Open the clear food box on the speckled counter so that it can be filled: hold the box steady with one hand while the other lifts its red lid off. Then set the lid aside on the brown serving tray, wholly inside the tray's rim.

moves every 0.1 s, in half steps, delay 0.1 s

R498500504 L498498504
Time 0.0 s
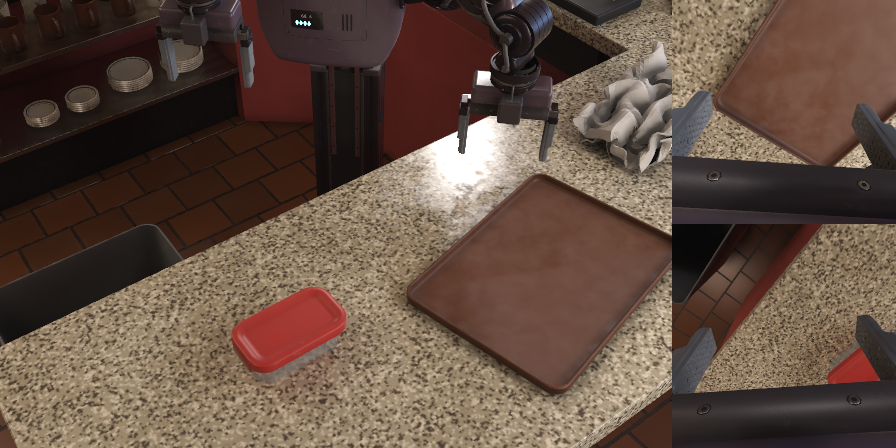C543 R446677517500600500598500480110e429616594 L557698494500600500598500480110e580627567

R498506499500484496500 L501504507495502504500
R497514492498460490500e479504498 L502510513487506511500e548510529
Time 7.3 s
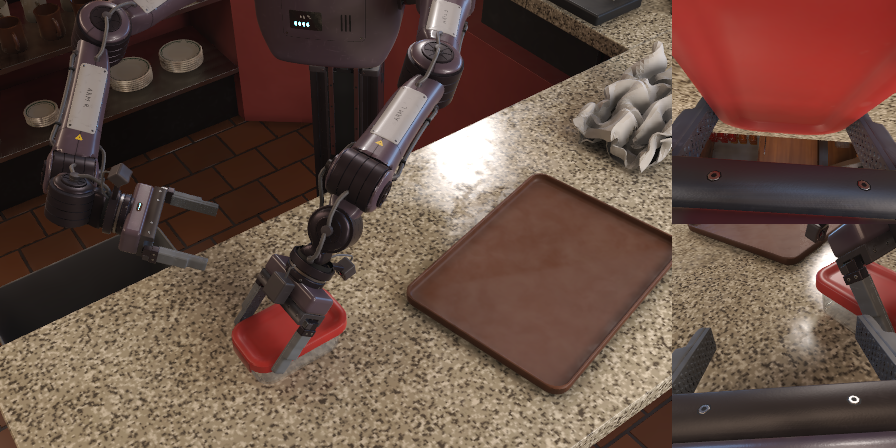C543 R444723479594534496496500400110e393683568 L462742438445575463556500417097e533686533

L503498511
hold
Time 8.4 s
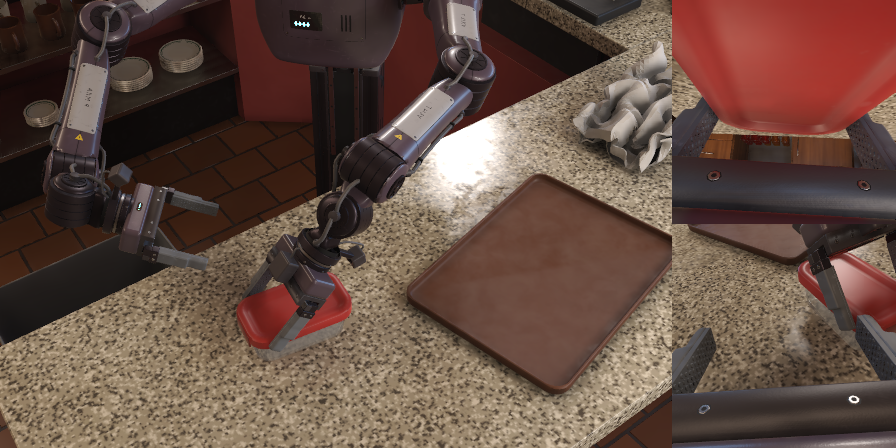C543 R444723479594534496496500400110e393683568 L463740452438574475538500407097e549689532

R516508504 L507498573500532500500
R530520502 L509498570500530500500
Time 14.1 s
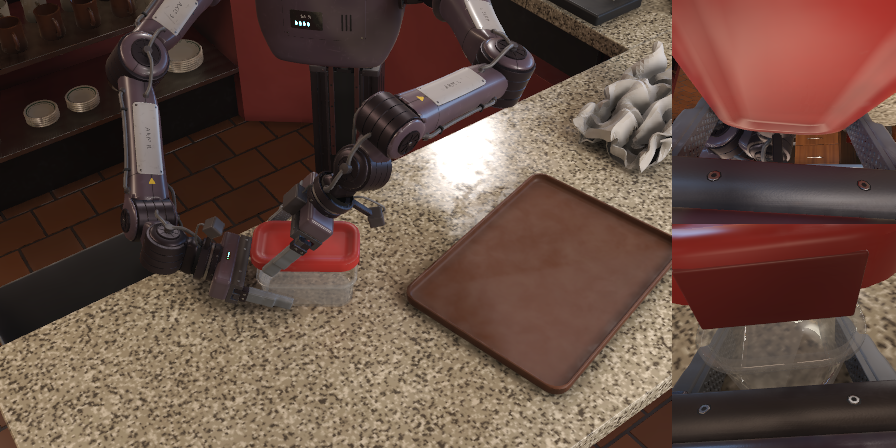C543 R475751478594534493492500400078e408695561 L466729478433575503496500400097e561686533

hold
hold
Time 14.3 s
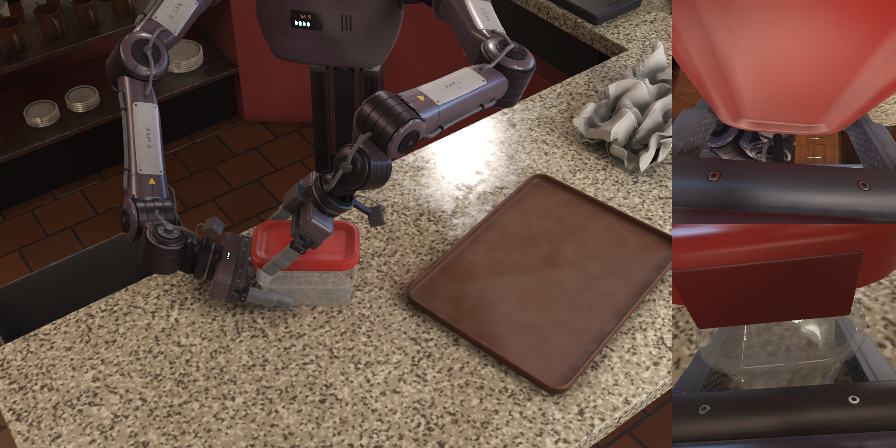C543 R475751478594534493492500400078e408695561 L466729479433575503496500400097e561686533

hold
L537498503
L578498502500498500500
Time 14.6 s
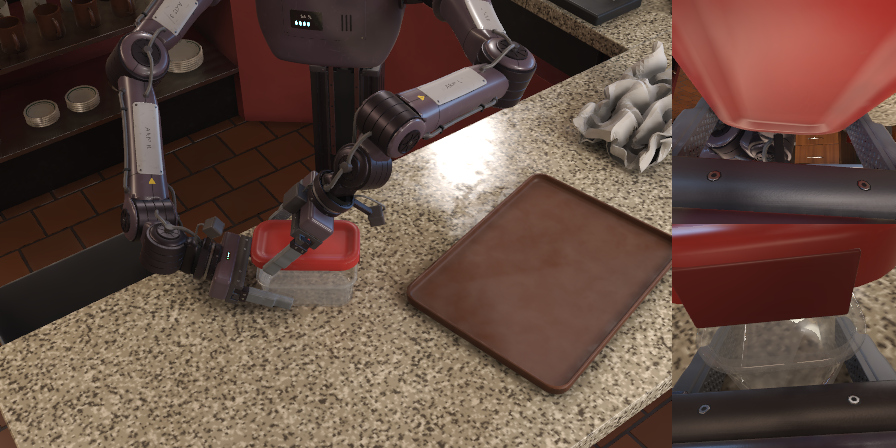C543 R475751478594534493492500400078e408695561 L469729479434575503496500400097e564686534

R502498505 L602496499499496502500e573496520
L609496498499496502500e574488523
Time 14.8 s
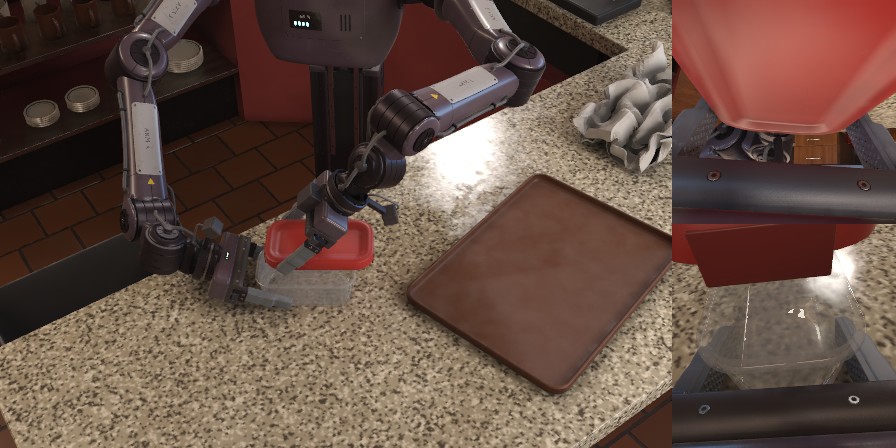C543 R474751478594534493492500400078e407695561 L477729479433574502497500400097e573686536

L609498498500494500500e567492528
L608502500501492498500e560498531
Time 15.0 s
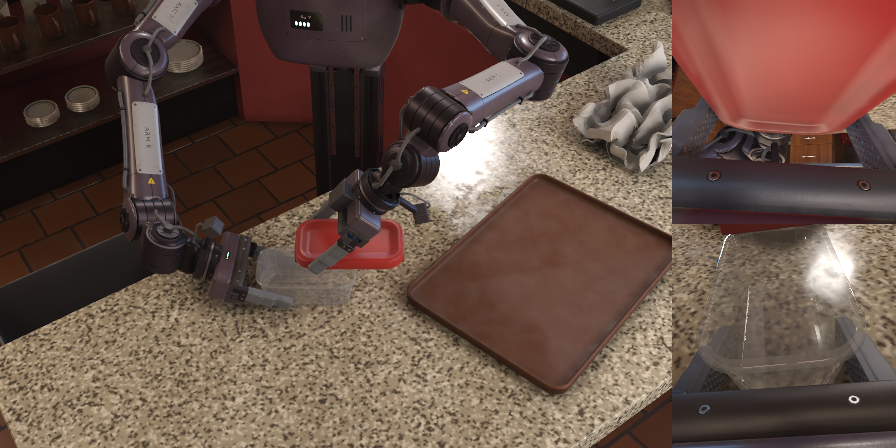C543 R475751478594534493492500400078e407695561 L490729478433574500499499400097e582685540

L606504499500492500500e557500530
L607504497500490500500
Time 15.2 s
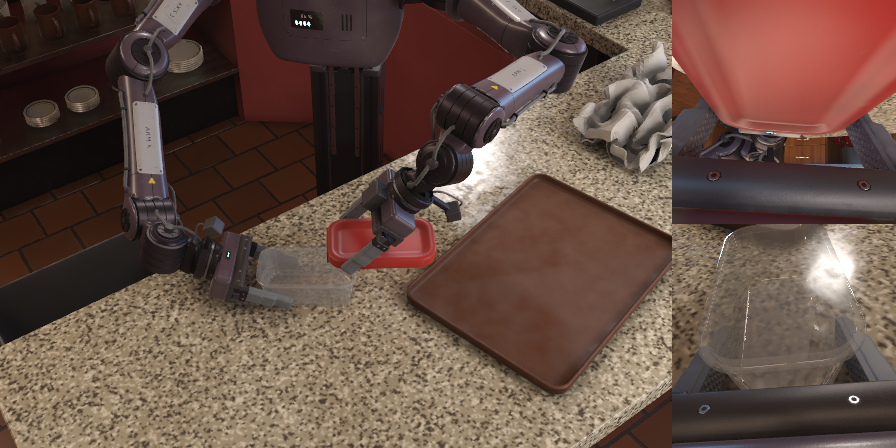C543 R475751478594534493492500400078e407695561 L505730478433574497503500400097e589686544

L609506498500488500500
L609508498500488500500
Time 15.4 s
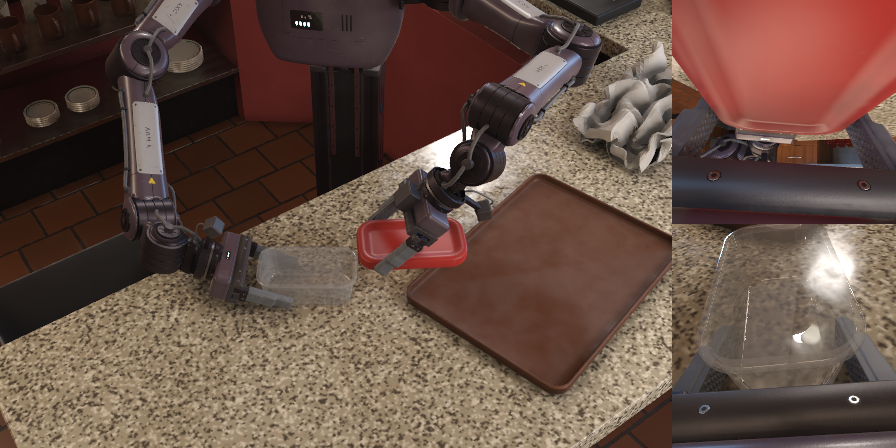C543 R475751478594534493492500400078e407695561 L514730477433574495507500400097e596686549

L606512499501488498500
L606516496501486498500
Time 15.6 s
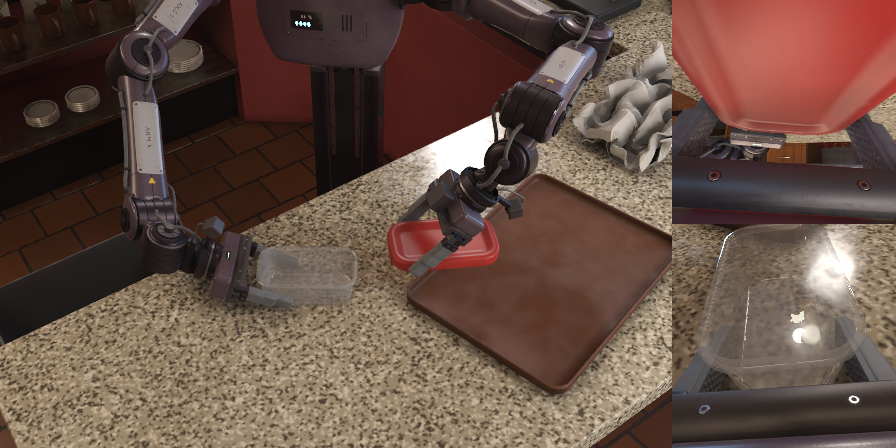C543 R475751478594534493492500400078e407695561 L530732477434574491513500401097e601686554

L603520497500484500500
L603526497500484500500
